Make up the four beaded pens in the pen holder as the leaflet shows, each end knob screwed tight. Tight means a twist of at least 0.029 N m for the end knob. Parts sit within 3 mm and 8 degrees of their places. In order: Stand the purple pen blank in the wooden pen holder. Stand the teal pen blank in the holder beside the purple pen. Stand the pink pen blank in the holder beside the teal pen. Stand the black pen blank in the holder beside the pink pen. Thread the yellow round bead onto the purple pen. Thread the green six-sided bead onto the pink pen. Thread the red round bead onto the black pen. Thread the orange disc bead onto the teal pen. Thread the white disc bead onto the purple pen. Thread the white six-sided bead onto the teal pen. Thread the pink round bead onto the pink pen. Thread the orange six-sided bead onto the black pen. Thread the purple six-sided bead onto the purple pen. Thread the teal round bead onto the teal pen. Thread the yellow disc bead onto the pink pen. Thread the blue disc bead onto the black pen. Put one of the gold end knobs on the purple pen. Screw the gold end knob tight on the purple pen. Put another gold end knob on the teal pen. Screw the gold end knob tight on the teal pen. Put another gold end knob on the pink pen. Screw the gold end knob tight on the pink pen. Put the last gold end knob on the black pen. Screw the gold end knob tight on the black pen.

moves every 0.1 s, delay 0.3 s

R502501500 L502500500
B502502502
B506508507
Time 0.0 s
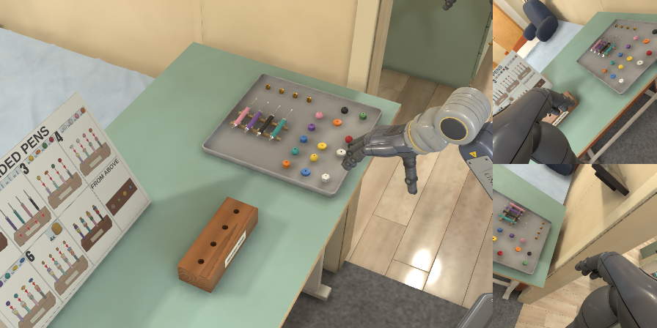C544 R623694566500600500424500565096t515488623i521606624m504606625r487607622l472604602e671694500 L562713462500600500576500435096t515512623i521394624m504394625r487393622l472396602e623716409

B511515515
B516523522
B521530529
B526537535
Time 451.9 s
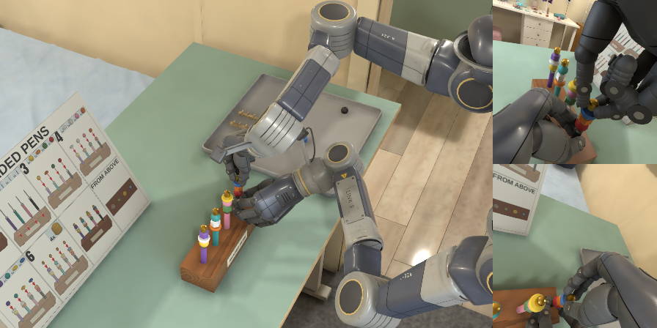C544 R495739486500600499460501592006t514535625i524555626m507556626r490541561l478540556e542681529 L495756486431558544554500584005t514463624i520444625m504442625r488448622l472448608e552742411

R501500500500444500500t501498499l500500502
R501500499500444500500t501500499r500499503e540503542
R501499498499449501500r500500502l500500502 Li500510496l499500500
R501499499499455501500t500501500r500500502e529504523
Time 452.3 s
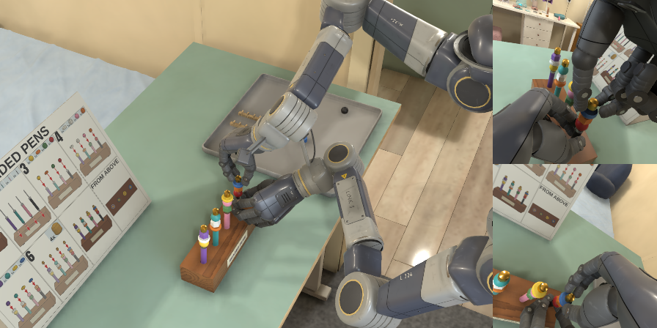C544 R496739486501600500417501556015t514531625i524560626m507561625r490541561l478540556e550672540 L495756486431558544554500584005t514463624i520444625m504442625r488448622l472447609e553742411

R501500499499459501500r500500502
R500500499499461501500i500499500l501499501
R499499499499463501500
R499499499499464501500
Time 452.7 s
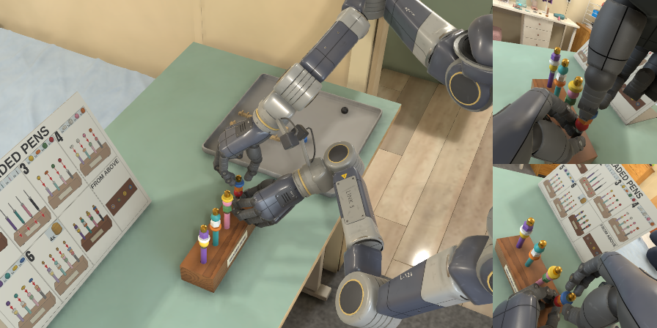C544 R496739486502600501400502491017t515530624i524563626m507562625r490540564l478540558e565673554 L495756486431558544554500584005t514463624i521445625m504442625r488448622l472447608e553742411

R500500499500461500500e496543498
R501500499500458500500e488554489
R501501499500455500500t500505500i500494500m500495500e480547480
R501502499500450500500
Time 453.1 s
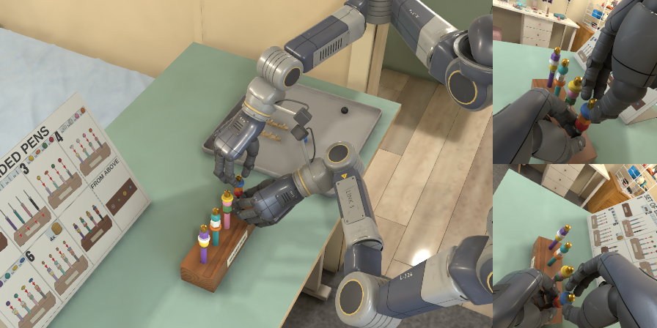C544 R496739486501600501421501439016t515531624i524562626m507562625r490540566l479539559e570681558 L495756486431558544554500584005t514463624i521445625m504442625r488448622l472447608e553742411

R501501498500463500500t500505500i500493500m500494500
R501500498500505501500t500505500i500493500m500494500e502498502
R502500500501539500500t500501499i499497499m500499499
R503500501501548500500t501505498i499497498m499498498r500500499l500500499
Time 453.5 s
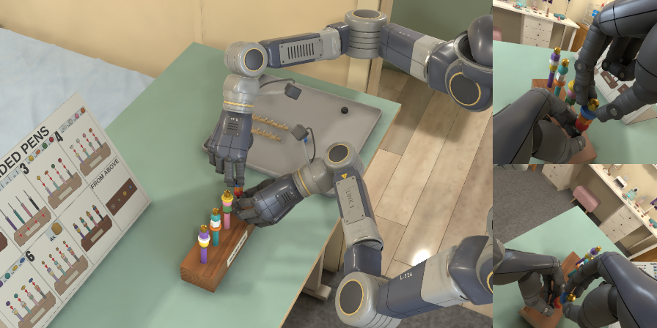C544 R495739486500600501474501404012t515533624i524559626m507560626r490540566l479539559e562699550 L495756486431558544554500584005t514463624i521445625m504442625r488448622l472447608e553742411

R502501500501546501500r500500497l500500498e519486516
R500500498500544501500l500500497
R500500497500542500500m500499500r500500497e502487504
R501500498500542500500
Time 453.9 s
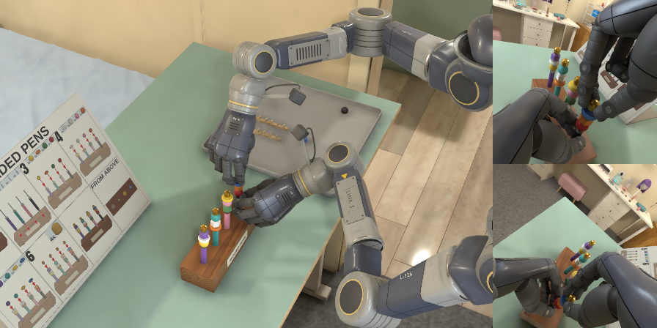C544 R496739486501600501459501409006t514534625i524554626m507557626r490540566l479539559e567698555 L495756486431558544554500584005t514463624i521445625m504442625r488448622l472448608e553742411

R501500499500543500500
R501500499500544500500r500501498l500501499
R501500498500547500500
R500500498500552500500e462495468
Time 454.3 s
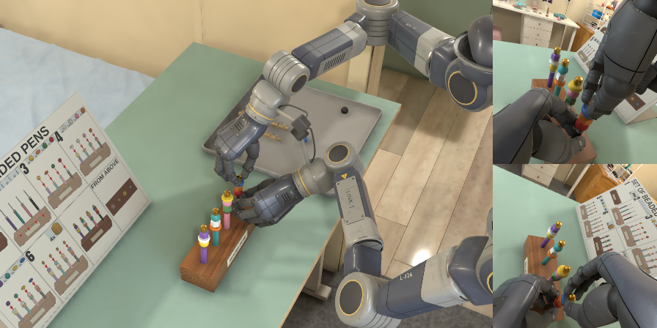C544 R496739486501600501409501459005t515536624i524555626m506556625r490540562l479539556e569693557 L495756486431558544554500584005t514463624i521445625m504442625r488448622l472448608e552742411

R500501498501555500500
R501501498501556500500e461498457 Lt502483494l501500501
R502501498501556499500t501502500i500499500e464485454
R501501499501556499500t500499500i500501500m500501500e469468456
